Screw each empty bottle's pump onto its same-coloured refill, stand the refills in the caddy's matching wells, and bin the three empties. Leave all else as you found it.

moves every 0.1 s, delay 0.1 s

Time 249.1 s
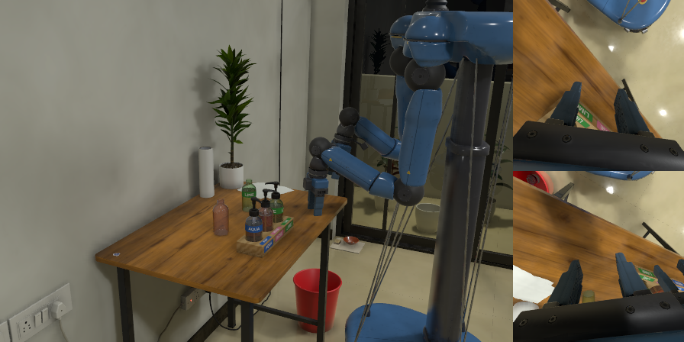C517 R575646713477597493519497402050e656628737 L554663667496600502524503403050e622629628

R484503506501503499500 L488491520502504501500
R473505510501505498500 L478485533503506501500
R463507513501506498500 L470481542504507502500
R456507514501506497500 L463479544504507502500
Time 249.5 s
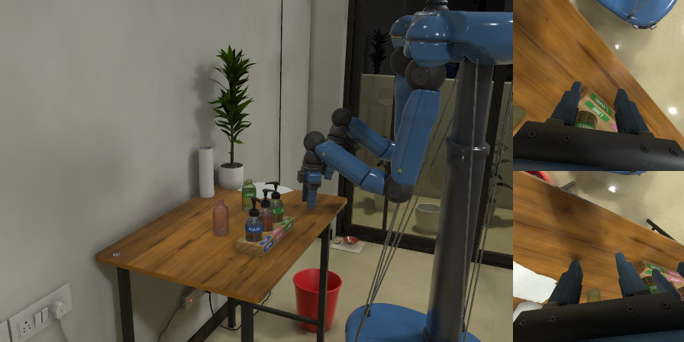C517 R564648717478598495512498401050e646629734 L545657680494600507516508402050e611628635

R452506513501505497500 L458479539503506501500
R449504511501505497500 L452480529501504499500
R447502508501504497500 L446482518500502499500
R447499505500503496500 L443485506499501499500
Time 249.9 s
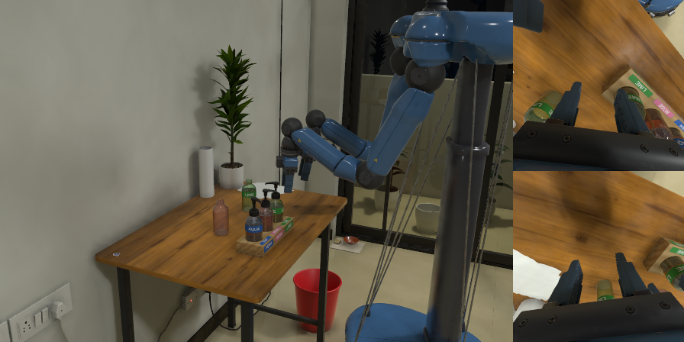C517 R545650721483599497506498400050e629629731 L527650693495599509510509401050e596622646

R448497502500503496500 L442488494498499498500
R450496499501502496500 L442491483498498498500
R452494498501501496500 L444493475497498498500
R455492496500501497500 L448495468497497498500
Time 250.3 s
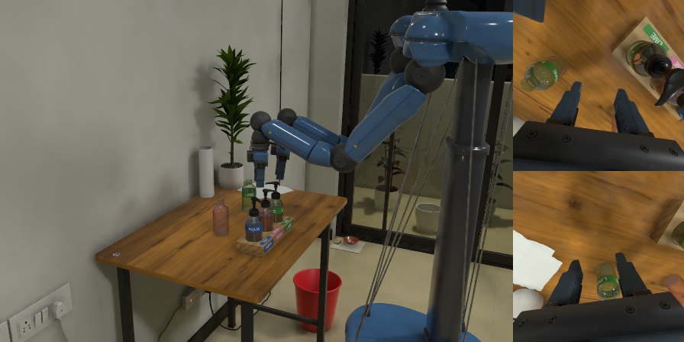C517 R522649722490600498502499400050e605622730 L502645689498600506511506401050e575609652

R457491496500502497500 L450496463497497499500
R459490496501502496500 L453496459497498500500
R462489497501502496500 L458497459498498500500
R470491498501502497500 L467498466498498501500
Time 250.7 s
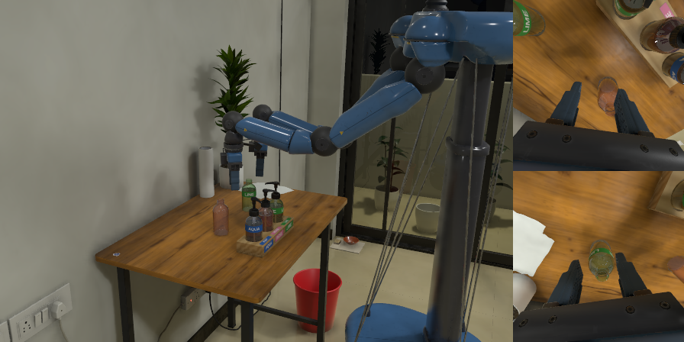C517 R504645721497600499499499400050e585609728 L481643673501600502515501401050e558595649

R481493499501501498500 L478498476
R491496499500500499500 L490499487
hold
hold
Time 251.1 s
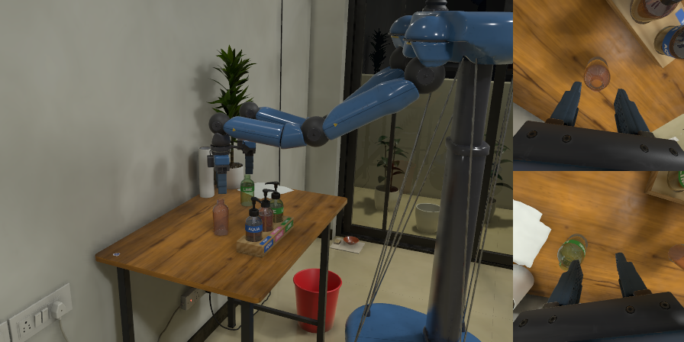C517 R496643720500600500498500400050e574600727 L473643664500600500516500401050e550586645

hold
R510504501500500501500 L499495500
R521509502500500502500 L498490500
R535514503500500502500 L498483501
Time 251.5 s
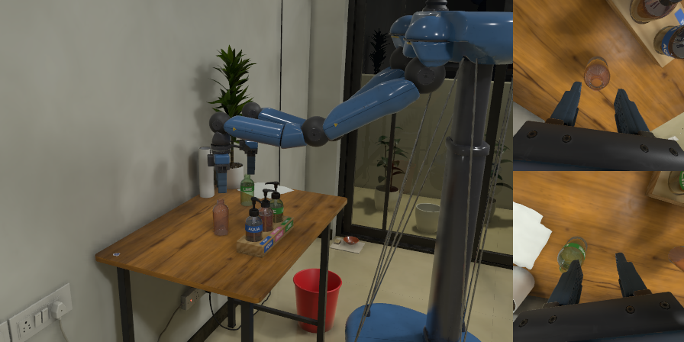C517 R500645720498600500498500400050e579605727 L472641664500600500516500401050e550585645

R545516504500500503500 L498479502
R540513504 L499481501
R528508503500500501500 L499487500
R513504502 L499495500
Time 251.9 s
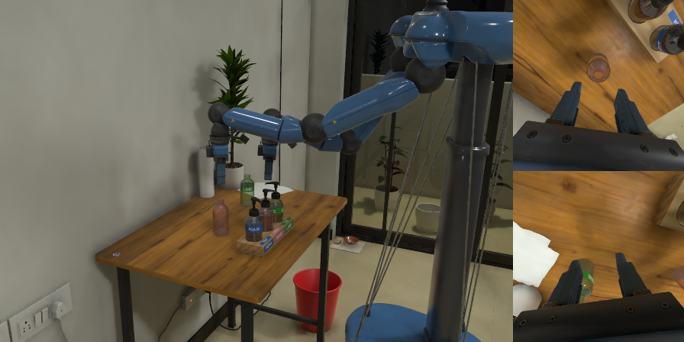C517 R515650722495600500498500400050e593615729 L472634665500600500516500401050e549583645

R504502500
hold
hold
R500500500
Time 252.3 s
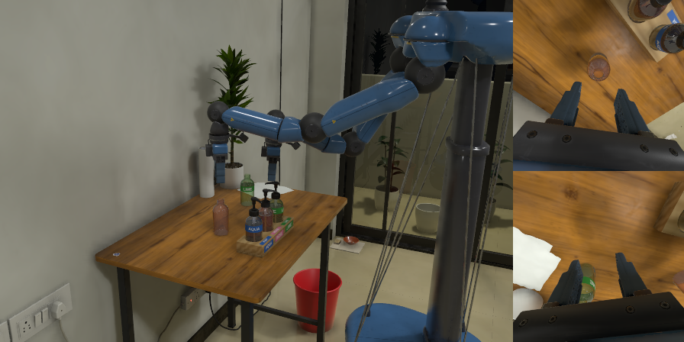C517 R517651722495600500498500400050e596617729 L471634665500600500516500401050e548583645

R500505500e500505500 L501504500e500506500
R500513500e500514500 L500512500e500514500
R500519500e501521500 L500520500e500520500
R500520500e500522500 L499521500e500521500
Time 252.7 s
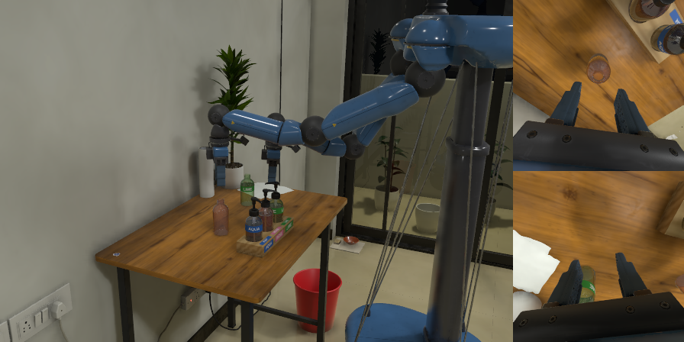C517 R518655722495600500498500400050e596620729 L471637665500600500516500401050e549586645

R500516500e500518500 L499517500e500518500
R500509500 L500508500
hold
hold
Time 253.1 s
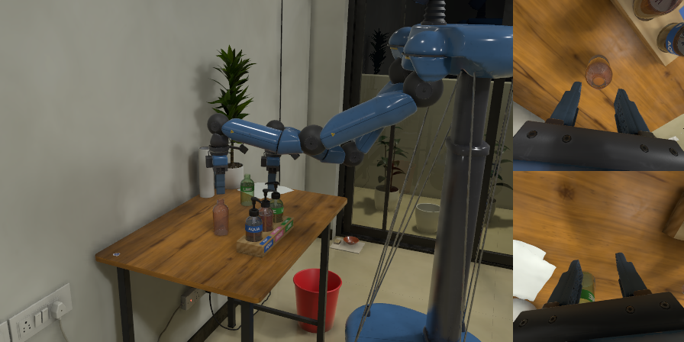C517 R517661722495600500498500400050e596627729 L471643665500600500516500401050e548593645

hold
hold
L500506500
L501513500
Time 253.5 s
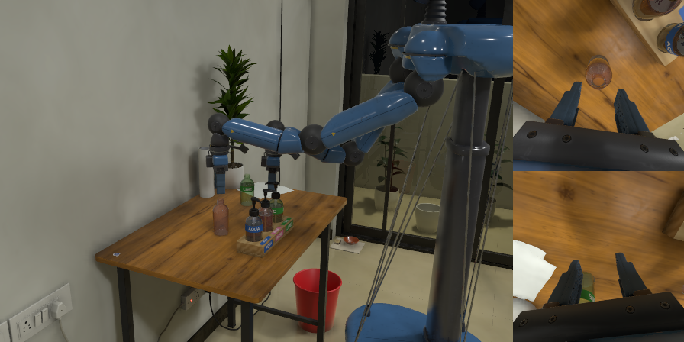C517 R517661722495600500498500400050e596627729 L471644665500600500516500401050e548593645

L502521500499501500500
L501526500
L501522500
L500513500
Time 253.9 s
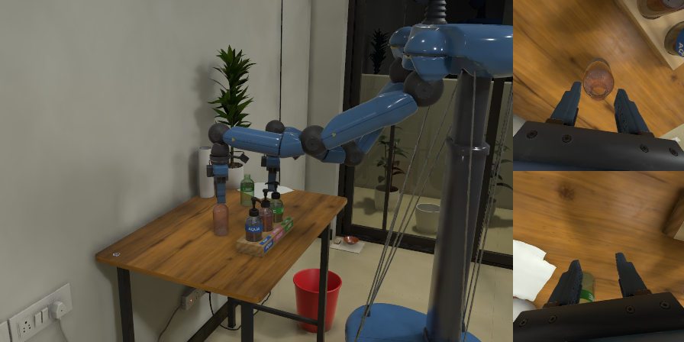C517 R517661722495600500498500400050e596627729 L472653665500600499515499401050e549593646

L500506500
hold
hold
hold
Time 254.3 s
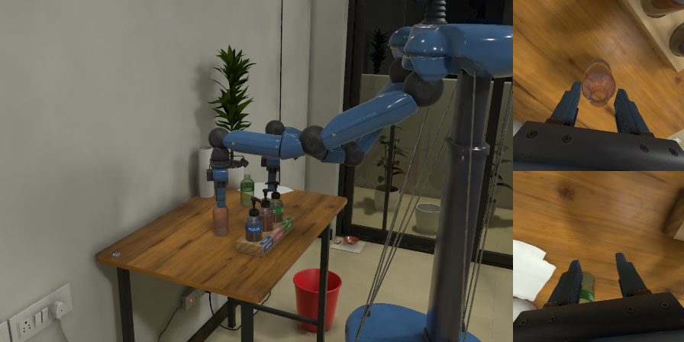C517 R517661722495600500498500400050e596627729 L471656665500600499515499401050e549593646

L501500500500500500460
L500500500500500500460
L500499500500500500460
L500499499500500500460
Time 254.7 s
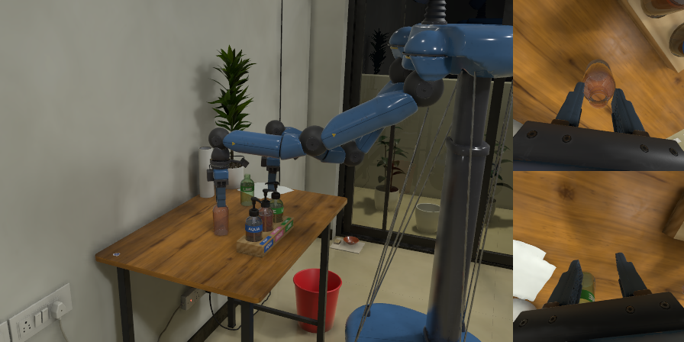C517 R517661722495600500498500400050e596627729 L471656665500600499515499401028e549593646

L501500499500500500472
hold
hold
L500500500
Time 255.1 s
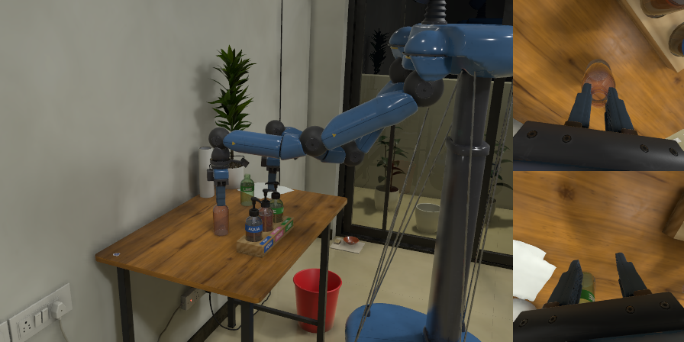C517 R517661722495600500498500400050e596627729 L472656665500600499515499401023e549594646

hold
hold
hold
hold
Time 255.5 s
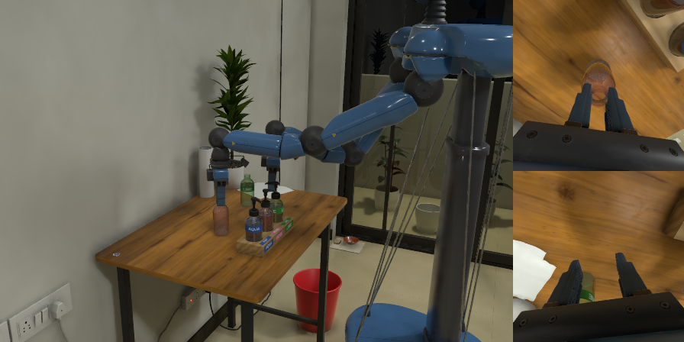C517 R517661722495600500498500400050e596627729 L472656665500600499515499401023e549594646

L500492500
R500499501 L500483500
R497496504500502500500 L500475501
R491492509500503500500 L501472500
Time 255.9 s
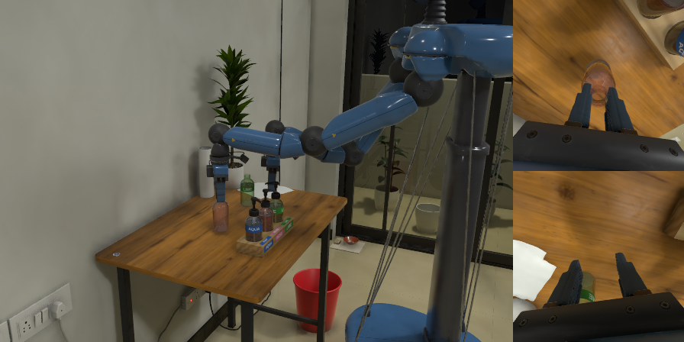C517 R517661723495600500498500400050e596627729 L471651665500600499515499401023e549594646

R480484518500505500500 L501478500
R470475526501506499500 L500489500
R463470527501506498500
R461470523500506498500
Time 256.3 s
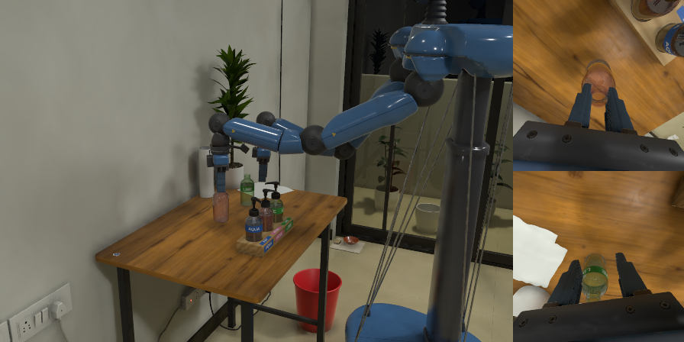C517 R505651733497600501489501401050e582617732 L472643665500600499515499401023e549593646

R467476515499504498500
R477484508499501498500
R489491503
hold
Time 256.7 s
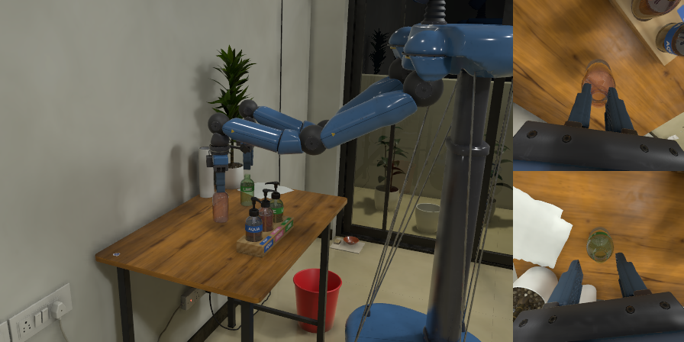C517 R494643737500600500486500401050e571606735 L471643665500600499515499401023e549593646

hold
hold
R499506498
R499514498
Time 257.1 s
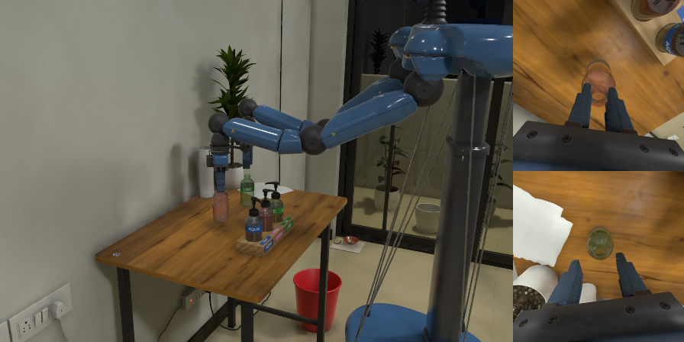C517 R494643737500600500486500401050e571606735 L472643665500600499515499401023e549593646

R500522498
R500526498
R500522499
R500513500
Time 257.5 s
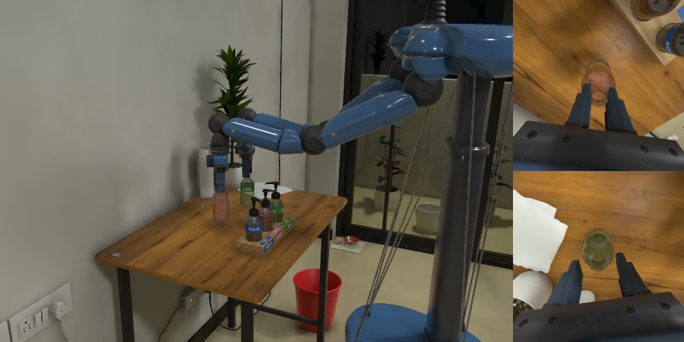C517 R494653736500600500486500401050e572608734 L472643665500600499515499401023e549593646

R501506500
hold
R500499500
hold
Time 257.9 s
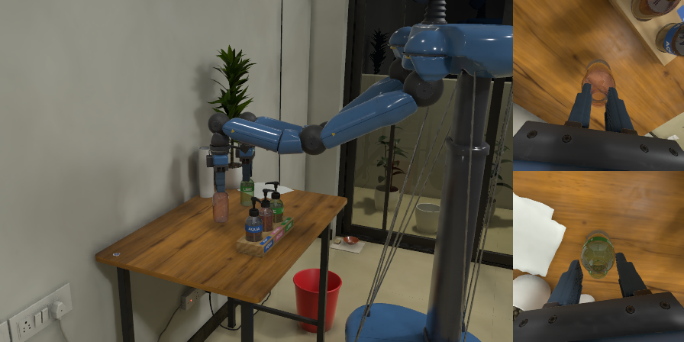C517 R494656736500600500486500401050e573608734 L472643665500600499515499401023e549593646

hold
hold
R500500500500500500460
R500500500500500500460
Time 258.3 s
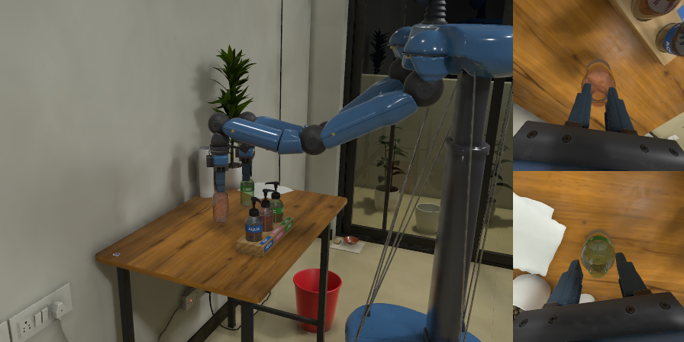C517 R493656736500600500486500401050e573608734 L472643665500600499515499401023e549593646

R501499500500500500460
hold
R500500500500500500460
R500500500500500500469
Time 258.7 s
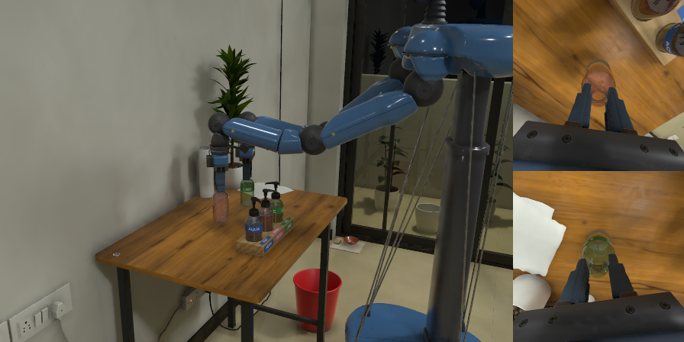C517 R493656736500600500486500401024e573608734 L472643665500600499515499401023e549593646

hold
hold
hold
hold
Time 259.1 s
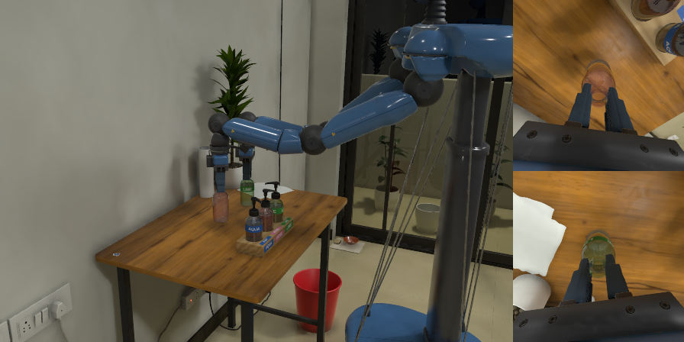C517 R493656736500600500486500401023e573608734 L472643665500600499515499401023e549593646

R500491500
R500482500 L501499501
R501474499 L506500504501499501500
R503471499500500501500 L513500510502497502500
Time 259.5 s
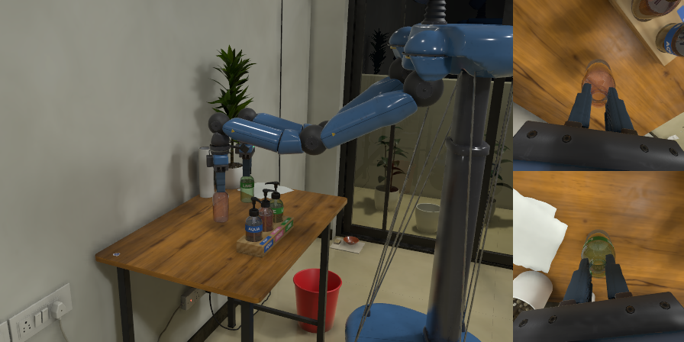C517 R493651736500600500486500401023e572608734 L472643665500600499515500401023e549593646

R504479499500500502500 L525500520503496504500
R506491499500500502500 L535499529504496506500
R507497499500500502500 L544497534505495507500
R507499499500500503500 L549495536507495508500
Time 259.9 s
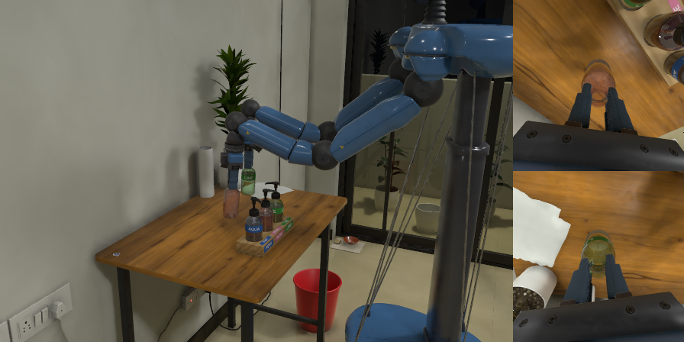C517 R495644736497600500486500401023e573608734 L484643675492600505521506402023e559606648

R507499499500500504500 L553494533508496508500
R507500499500500503500 L557493528509497507500
R507499499500500503500 L559494520509496507500
R508499498500500503500 L560497512508495506500
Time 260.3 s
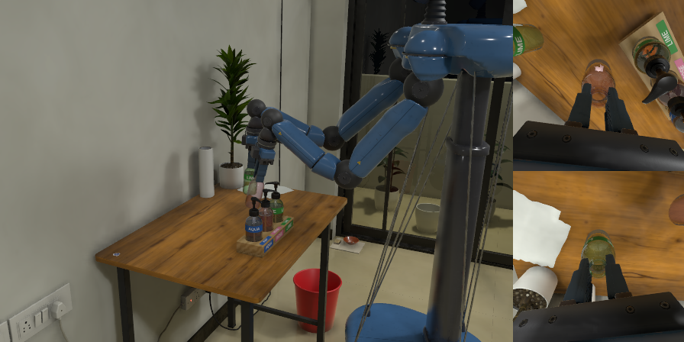C517 R499643735491600500486499401023e578614734 L511640689477596517526523406023e584626648

R508499498500500504500 L559500500506493505500
R507500499500500504500 L557503490505491504500
R506500499500500503500 L546505486503492503500
R504499499 L531505486501494502500
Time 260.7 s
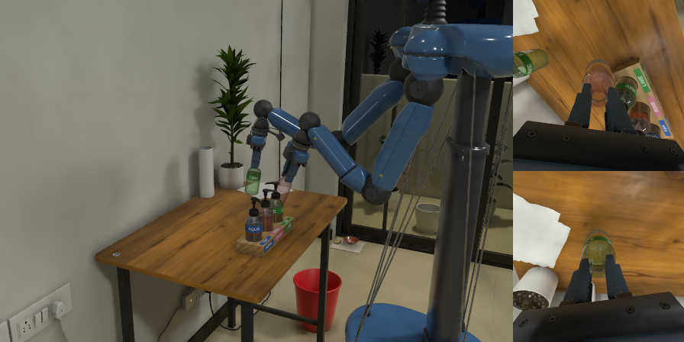C517 R501643735486599500486498401023e582617734 L533640688469593521534532411023e601634642

R502500500 L515503491
R500501501500500500500 L504502496500499500500
hold
hold
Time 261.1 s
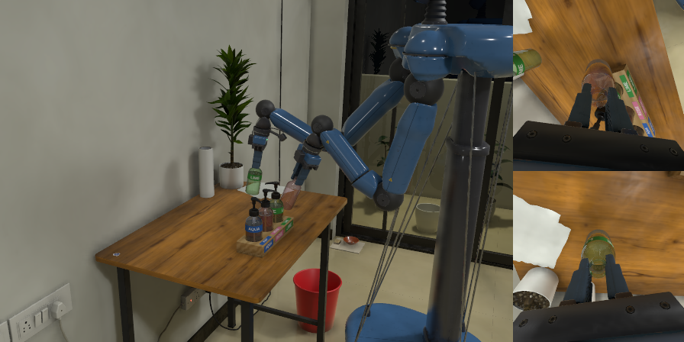C517 R502643735485599500486498401023e583619734 L538642684467592520537533413023e610637637

hold
R501499499 L501499500 B498497500
B494491500
B490484500
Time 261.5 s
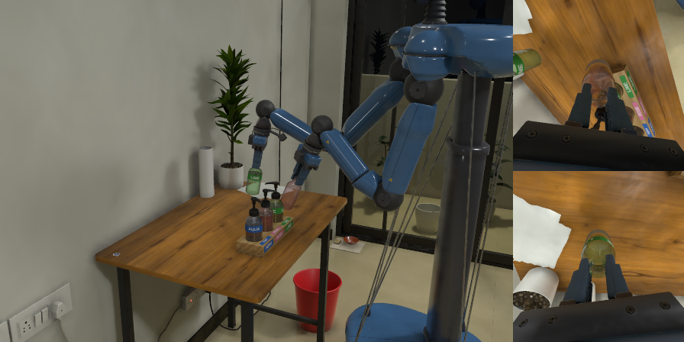C517 R503643735485599500486498401023e584619734 L539642685467592521537533413023e610637637

B485477499
B481470499
B477465499
B475462499
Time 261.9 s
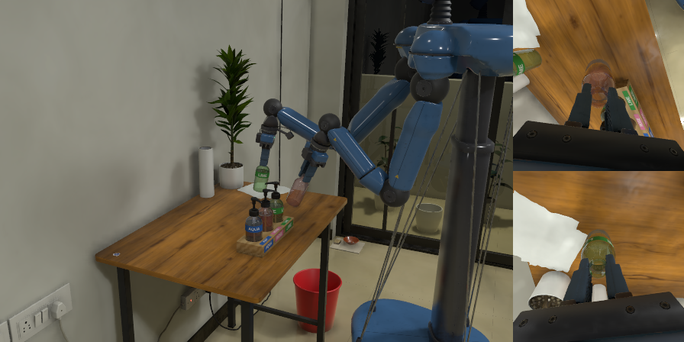C517 R512643746485599500486498401023e591619743 L548642695467592521537533413023e617637646

B473459498
B472457498
B472457499
B473459499
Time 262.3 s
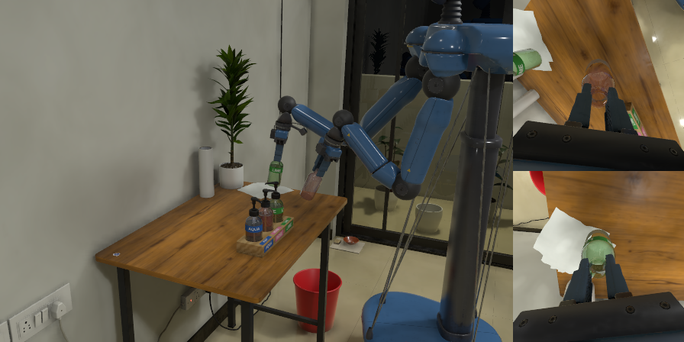C517 R529643765485599500485498401023e610619763 L564641714467592521536533413023e635637667

B475462499
B478466499
B481470499
B485476499
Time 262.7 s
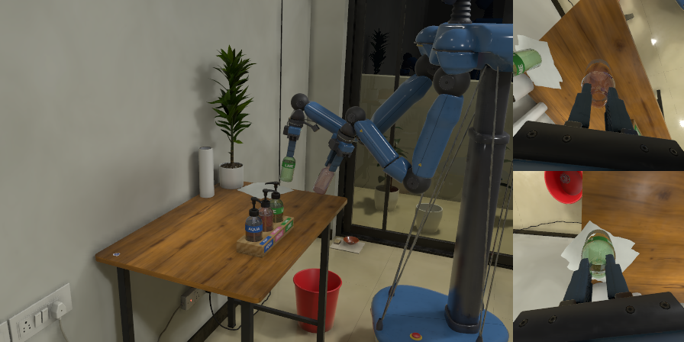C517 R540643778485599500485498401023e620619774 L576641727467592520536533413023e645637678

B489483499
B494491499
B498495500
B500491500
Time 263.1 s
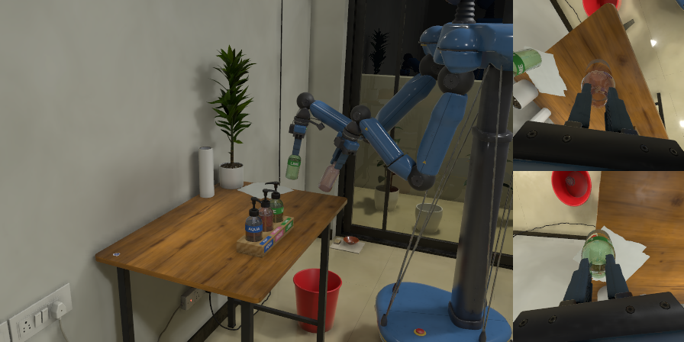C517 R545643784485599500485498401023e626619782 L581641734467592521536533412023e651637685

B502481500
B503469499
B503458498
B503450498
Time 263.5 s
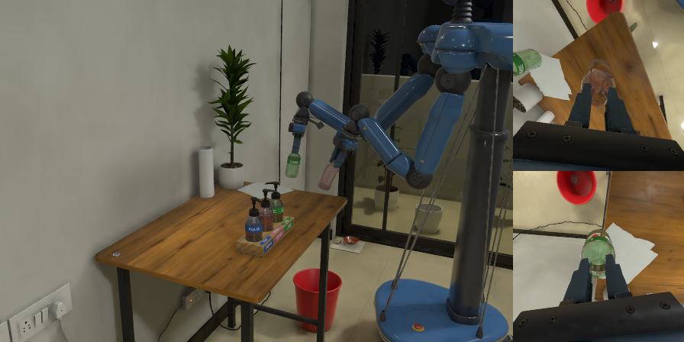C517 R546643796485599501484498401023e627619795 L581641745467592521536533413023e652637698

B504444498
B505442498
B505442499
B504443499
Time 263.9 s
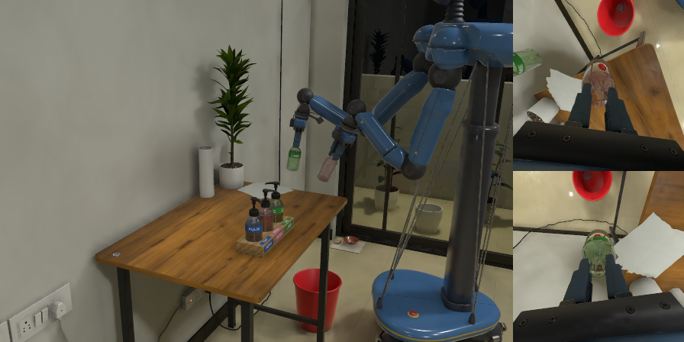C517 R548643820485599500484498401023e629619814 L584641769467592521535533412023e653637717

B504446498
B504453498
B503461498
B502471499
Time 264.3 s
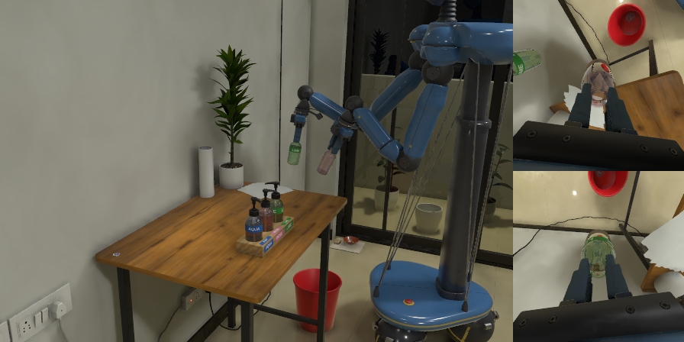C517 R551643844485599500483497401023e632619838 L586641792467592521535532412023e655637740

B501482500
hold
hold
hold
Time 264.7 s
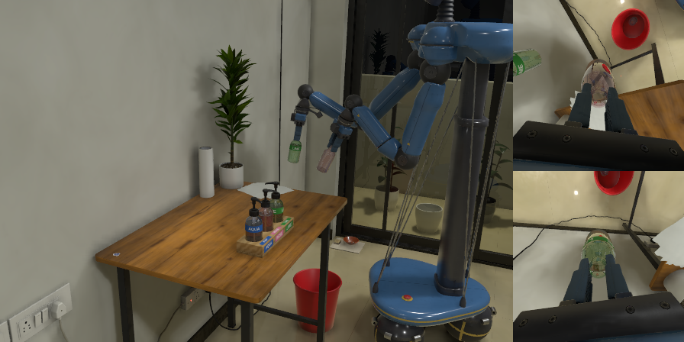C517 R551643850485599500483497401023e633619847 L586641799467592521535532412023e656637749

hold
hold
hold
R500501500 L500501500
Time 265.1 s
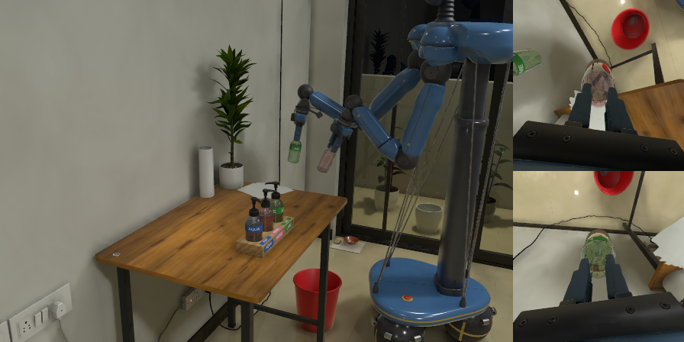C517 R551643849485599500483498401023e633619846 L586641798467592521535533412023e656637749

R500504499e500505500 L500504499e500505500
R501509499e500510500 L500509499e500510500
R500513500e500515500 L500513500e500515500
R500517501e499518500 L500517501e500518500
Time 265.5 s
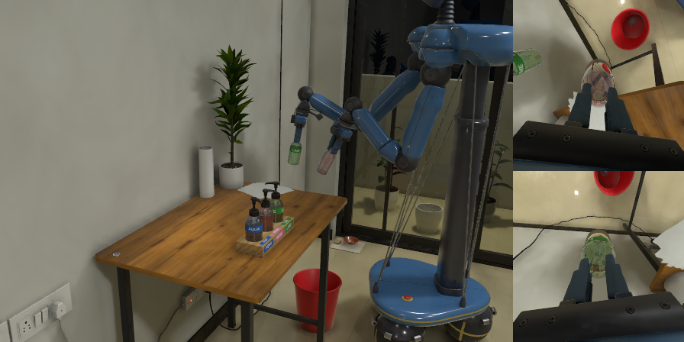C517 R552646849485599500483498401023e633621846 L586645798467592521535533412023e656639749

R500521500e500521500 L500521501e501521499
R500525500e502522500 L500525500e503521498
R500524500e502521500 L501524499e503521498
R500520500e501520500 L501520499e501520499
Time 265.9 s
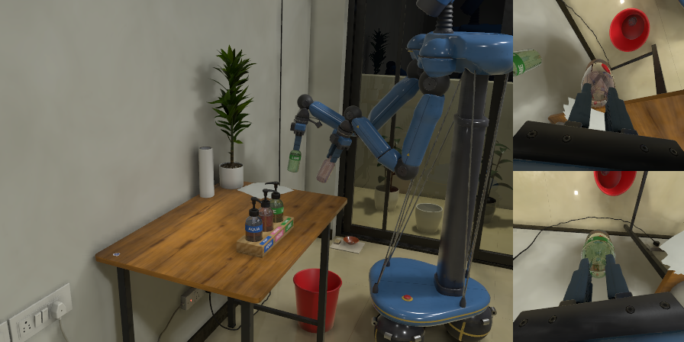C517 R551657849485599500483498401023e633629846 L586655798467592521535533412023e657648749

R500519500e500520500 L500519500e500520500
R500520500e500520500 L500520500e500520500
R500520500e500520500 L500520500e500520500
R501519500e500520500 L500519500e500520500
